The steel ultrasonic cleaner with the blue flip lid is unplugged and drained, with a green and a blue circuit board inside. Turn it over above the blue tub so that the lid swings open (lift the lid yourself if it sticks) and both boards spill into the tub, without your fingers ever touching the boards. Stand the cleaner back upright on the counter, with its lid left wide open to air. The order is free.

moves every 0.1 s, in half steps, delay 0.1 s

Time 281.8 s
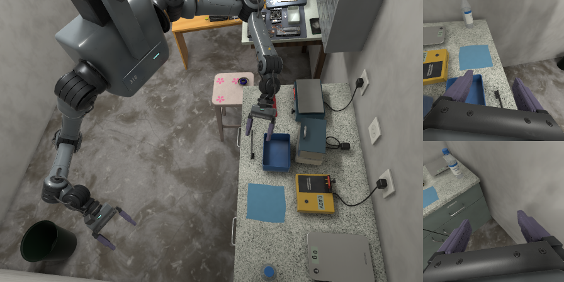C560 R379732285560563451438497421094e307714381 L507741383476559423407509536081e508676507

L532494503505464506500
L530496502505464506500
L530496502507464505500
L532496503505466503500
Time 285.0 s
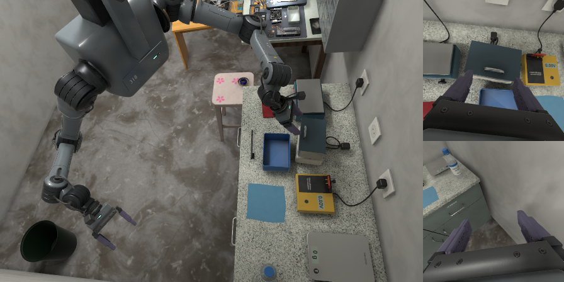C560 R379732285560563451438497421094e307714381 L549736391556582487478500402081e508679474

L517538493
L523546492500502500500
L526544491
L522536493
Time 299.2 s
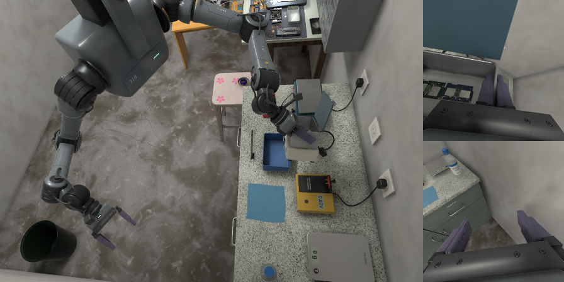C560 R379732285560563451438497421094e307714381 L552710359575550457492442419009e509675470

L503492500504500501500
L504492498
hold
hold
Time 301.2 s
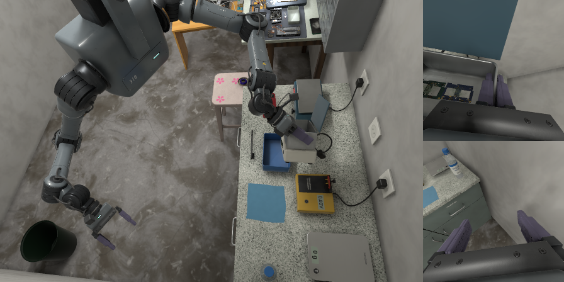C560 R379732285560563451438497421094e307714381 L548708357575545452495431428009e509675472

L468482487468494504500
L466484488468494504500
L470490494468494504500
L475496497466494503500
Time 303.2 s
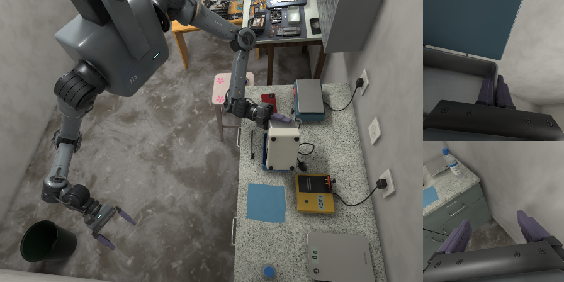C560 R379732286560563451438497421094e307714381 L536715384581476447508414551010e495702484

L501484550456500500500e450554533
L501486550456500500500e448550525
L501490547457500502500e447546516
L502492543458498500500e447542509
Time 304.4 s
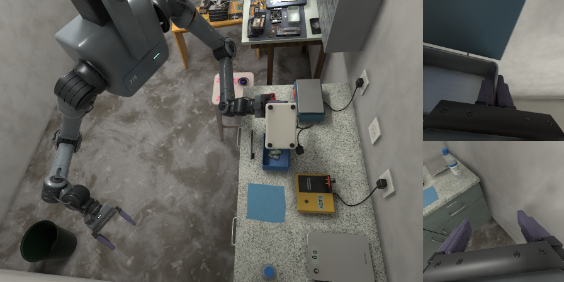C560 R379732285560563451438497421094e307714381 L536714402582455464508447585011e476718494

hold
hold
hold
hold
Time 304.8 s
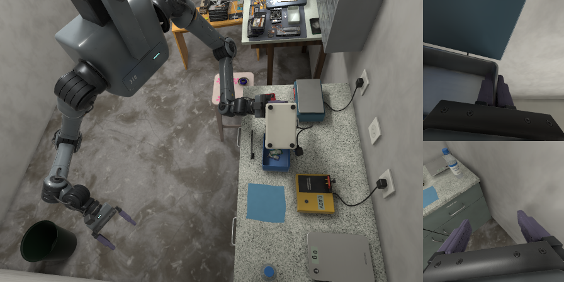C560 R379732285560563451438497421094e307714381 L536714402582455464508447585011e476718494

hold
hold
hold
hold
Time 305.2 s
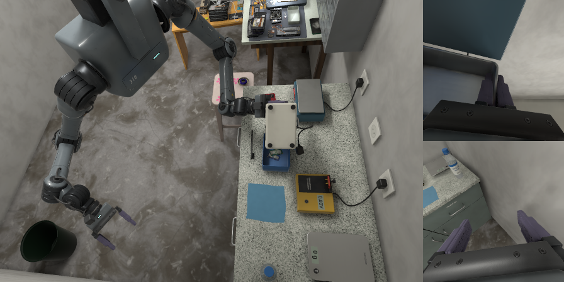C560 R379732285560563451438497421094e307714381 L536714402582455464508447585011e476718494

hold
hold
hold
hold
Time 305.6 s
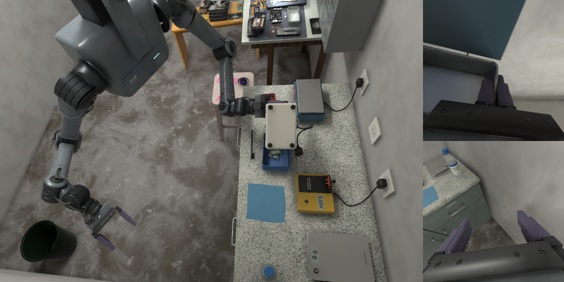C560 R379732285560563451438497421094e307714381 L536714402582455464508447585011e476718494

hold
hold
hold
hold
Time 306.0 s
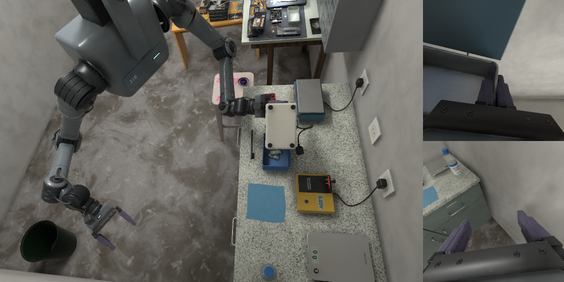C560 R379732285560563451438497421094e307714381 L536714402582455464508447585011e476718494

hold
hold
hold
hold
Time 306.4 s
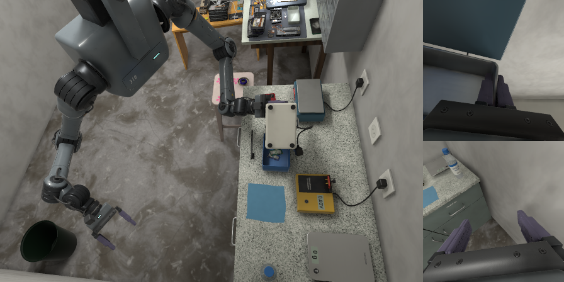C560 R379732285560563451438497421094e307714381 L536714402582455464508447585011e476718494

hold
hold
hold
hold
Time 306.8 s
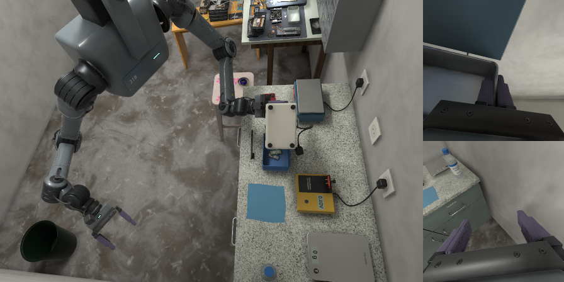C560 R379732285560563451438497421094e307714381 L536714402582455464508447585011e476718494

hold
hold
hold
hold
L505492493496500499500
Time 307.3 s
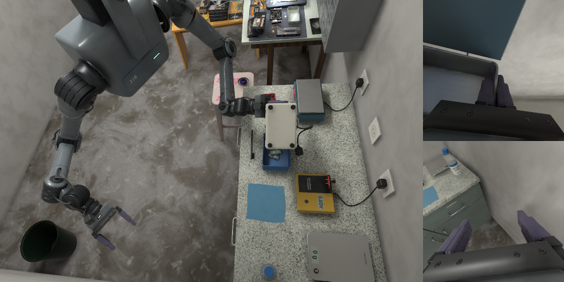C560 R379732285560563451438497421094e307714381 L536714402582455464508447585011e476718494

L505492486500500500500e492506494
L503492475508500499500e488508496
L501494464516502499500e490506497
L502496455521502498500e495502497
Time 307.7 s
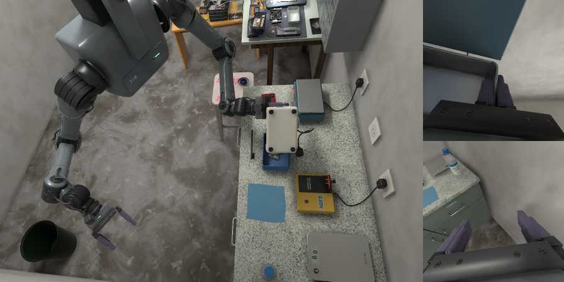C560 R379732285560563451438497421094e307714381 L536714397581460458508436577011e475719495

L503494451526502499500
L503492448526504499500
L504492449526504499500
L504492449527502497500
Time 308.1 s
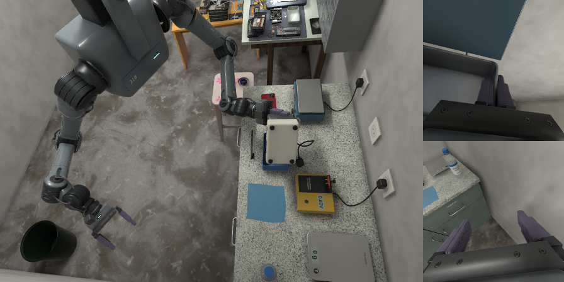C560 R379732285560563451438497421094e307714381 L536715386580471447508418557011e478717494

L501492450528502498500
L500488448527502500500
L500484448527502500500
L501482447528502498500
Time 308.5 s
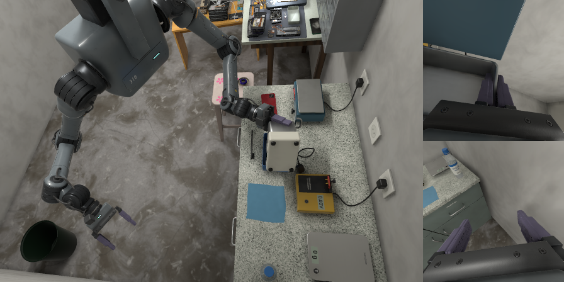C560 R379732286560563451438497421094e307714381 L536714375579486440508405532011e483714490

L500480448528504498500
L498480447528504498500
L499480450528502498500
L502480455528502498500e522478466
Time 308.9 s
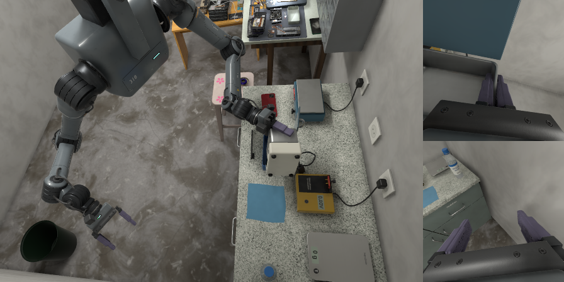C560 R379732286560563451438497421094e307714381 L535712364578502437506400505009e487710483

L505478459528504498500
L508474469527504497500
L510474475527504497500
L511474481528504498500
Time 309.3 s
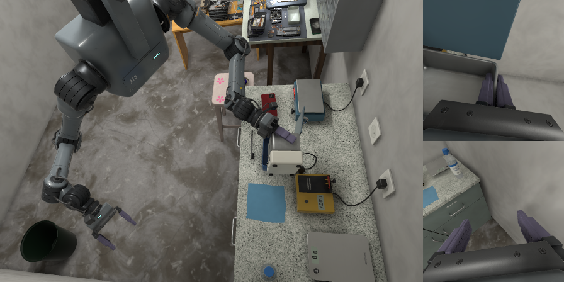C560 R379732286560563451438497421094e307714381 L537708357576517438504402479009e492705477

L513472485531504498500
L518472486531504498500
L524476487531504498500
L536484491532506496500
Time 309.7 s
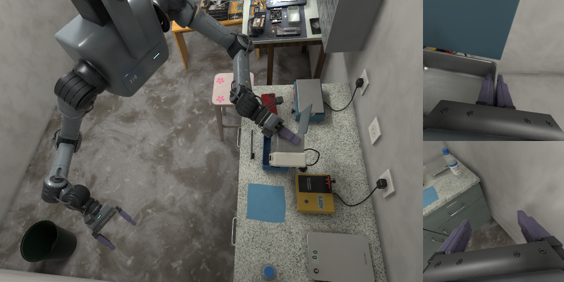C560 R379732286560563451438497421094e307714381 L540704354575533442502412453009e495700474

L545490495533508494500
L556496498533506494500
L560498498535506495500
L560500498534508497500
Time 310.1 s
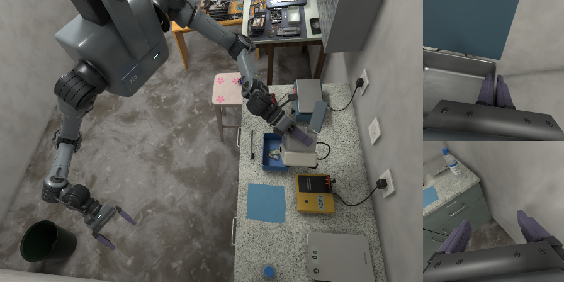C560 R379732286560563451438497421094e307714381 L550704353574543448497425434009e496698470

L560502501535508495500
L561508504536506494500
L561512507536506494500
L560516508536506494500
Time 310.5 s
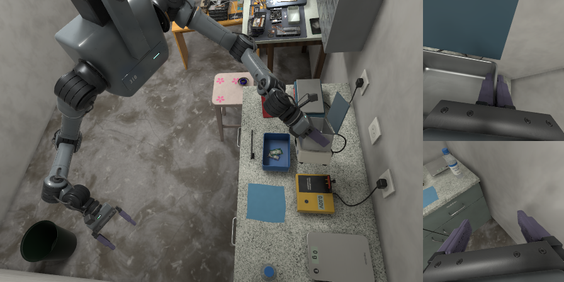C560 R379732285560563451438497421094e307714381 L565707353573554457489448415009e498692462

L561520511537506492500
L556526511539506491500
L550534509540504492500
L537544507540504492500
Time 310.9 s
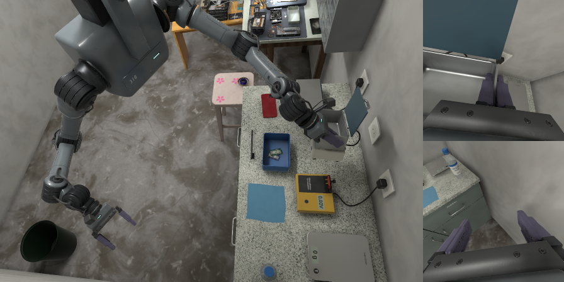C560 R379732286560563451438497421094e307714381 L578715355575559469482473406009e500683455

L527552504539504491500
L516558509533502492500
L505562511529500494500
L490560515523500495500
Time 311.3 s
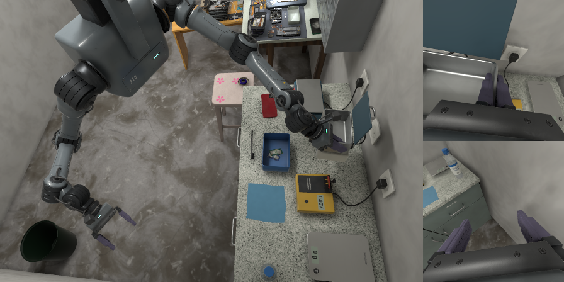C560 R379732285560563451438497421094e307714381 L582729357577560479478494403009e497680447

L480558518518500496500
L475558521
L472556522514500498500
L472554522517500497500
